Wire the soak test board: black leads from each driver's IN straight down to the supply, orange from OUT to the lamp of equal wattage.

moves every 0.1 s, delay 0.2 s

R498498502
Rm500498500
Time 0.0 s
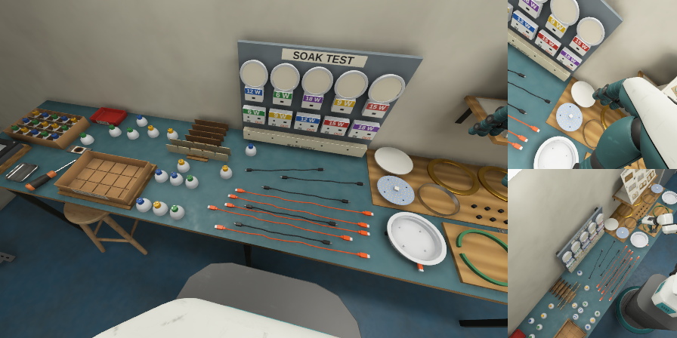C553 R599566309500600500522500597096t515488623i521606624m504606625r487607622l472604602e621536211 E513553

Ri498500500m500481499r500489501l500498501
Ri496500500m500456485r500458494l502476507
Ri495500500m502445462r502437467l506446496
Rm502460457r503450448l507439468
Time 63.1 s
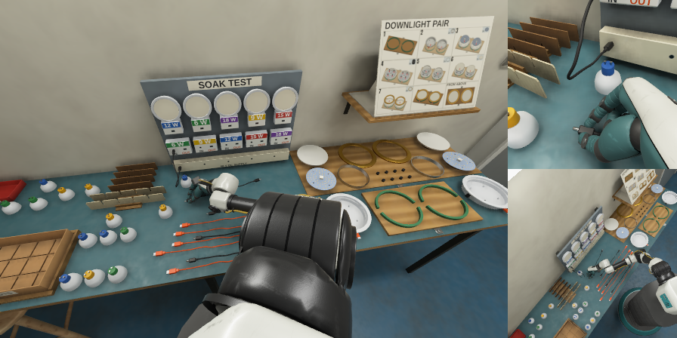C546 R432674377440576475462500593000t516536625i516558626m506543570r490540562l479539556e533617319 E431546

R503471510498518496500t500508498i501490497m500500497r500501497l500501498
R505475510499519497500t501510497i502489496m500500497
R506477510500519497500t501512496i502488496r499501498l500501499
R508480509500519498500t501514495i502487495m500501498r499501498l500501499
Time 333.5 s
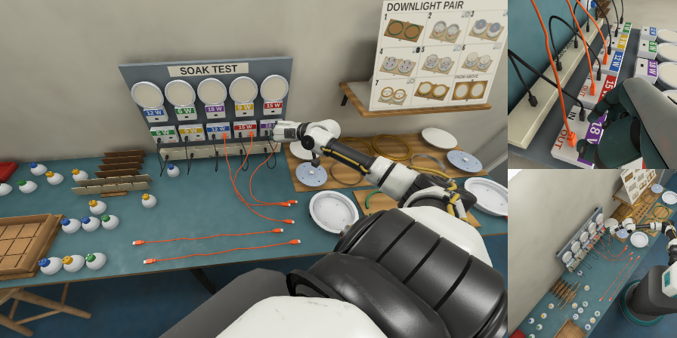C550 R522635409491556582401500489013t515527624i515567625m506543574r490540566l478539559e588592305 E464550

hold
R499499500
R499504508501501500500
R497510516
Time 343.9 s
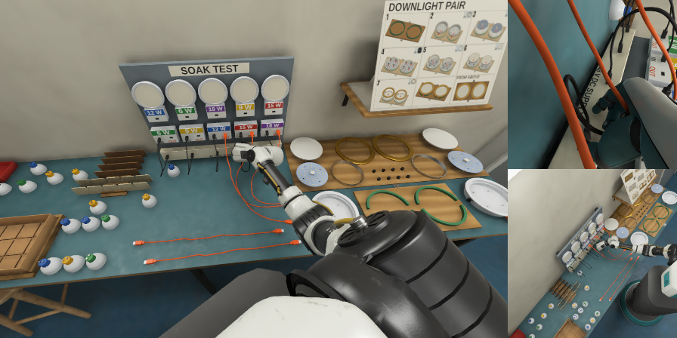C550 R484666413493556582401503490019t515528624i513582627m507543574r490540566l479539560e536622303 E464550

Ri501494499
hold
hold
R498501503500500498500l500501500
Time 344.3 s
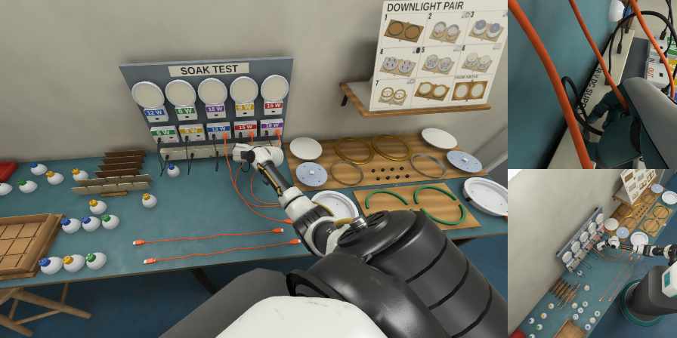C550 R484666414493556583401503490011t515528625i515566626m507543574r490540566l479538560e536623304 E464550

R497503505500500497500
hold
R499499501501500499500
hold
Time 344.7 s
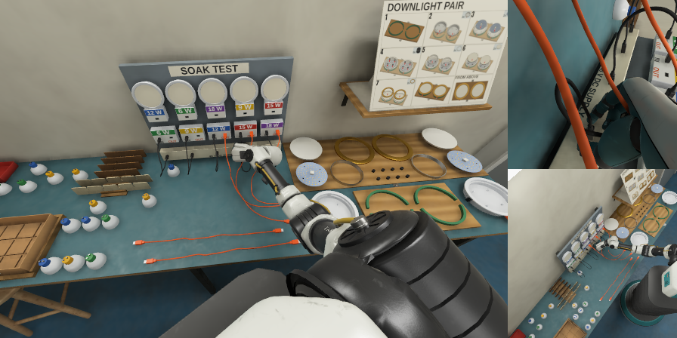C550 R483667415495556583401506490011t515528625i515565626m507543574r490540566l479539560e534622304 E464550

hold
Rt500505500i500495500
hold
Rt499505500i500494500
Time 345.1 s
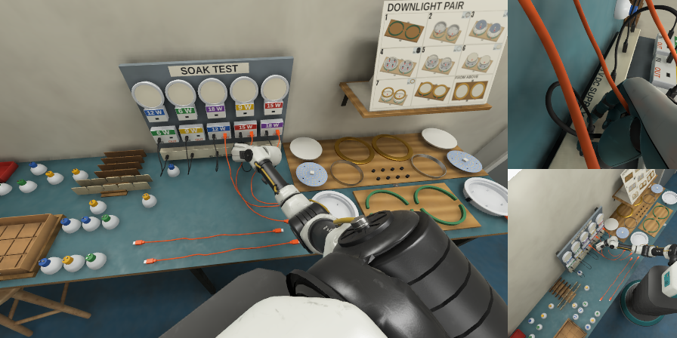C550 R483667415495556583401506490010t515529624i515565626m507543574r490540566l479539560e533622305 E464550

Rt499505500i500494500
Rt500505500i501494500
Rt500500499i501494500
Rt500508498i501492498
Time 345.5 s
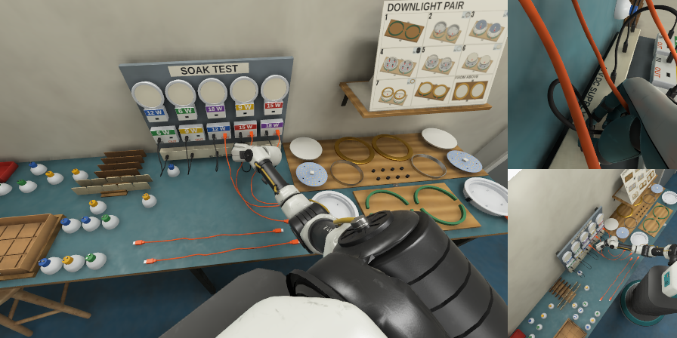C550 R483667415495556583401506490002t516533625i516558626m506543574r490540566l479539560e533622305 E464550

Rt501520493i503481492m500500497r500500498l500500498
Rt502524492i504478490r500500497l501500497
Rt501516495i503486494m500500497r500500497
Rm500500497r500500497l501501497
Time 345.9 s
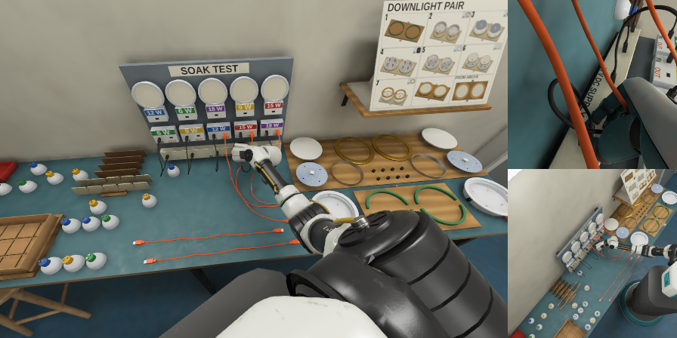C550 R483667415495556583401506490000t516534625i516555626m506543573r490540565l478539559e533622305 E464550

Rt501516495m500500497r500500497
Rt501517495i502485494m500500497r500500497l500500498
Rm500500497r500500497l500500498
Ri501487495m500500497l500500498
